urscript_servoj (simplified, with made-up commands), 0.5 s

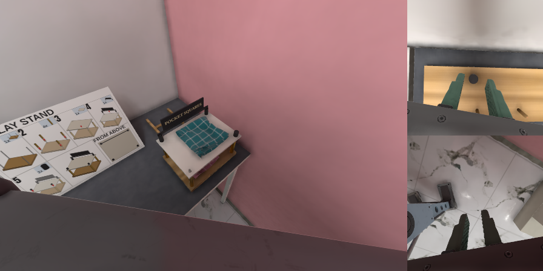R joints 30 48 -105 86 2 -37 99, 62 -319 503, 0 0 -100, -1 -100 0, 22. L joints 113 106 -126 50 119 -47 -25, 150 884 880, 27 22 -94, 63 -77 0, 36. Torso joints 474. Base. Head 8 50. Camera 143 11 1390, 64 9 -77, 14 -99 0
right: servoj([0.5299, 0.8331, -1.8410, 1.5055, 0.0434, -0.6518, 1.7315])
right: rq_move(204)
left: servoj([1.9784, 1.8426, -2.2028, 0.8671, 2.0792, -0.8287, -0.4446])
left: rq_move(171)
set_torso([0.474])
set_base([0.000, 0.000, 0.0000])
set_head([0.1394, 0.8716])

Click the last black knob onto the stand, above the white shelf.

left: servoj([2.0689, 1.7705, -2.4915, 0.7933, 2.3204, -0.7322, -0.5560])
set_head([0.1388, 0.8702])
